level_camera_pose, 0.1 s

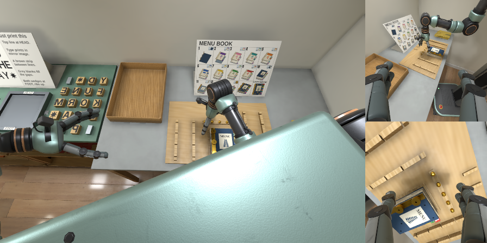R 132 713 359, 0 100 0, 47 0 88, 124, tips 0 -72 147, 12 69 148, -12 69 148. L -255 461 189, 81 50 32, 37 0 -93, 126, tips 0 75 145, 12 -74 147, -12 -74 147. Base. Camera 816, 0 90 44, 100 0 0
R533678340500600500547500588124t500500500i500500500m500500500 L436615297581550532537500407126t500500500i500500500m500500500 B500500500

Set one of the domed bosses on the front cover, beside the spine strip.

R533678340500600500547500588126t500497498i500505499m500505498
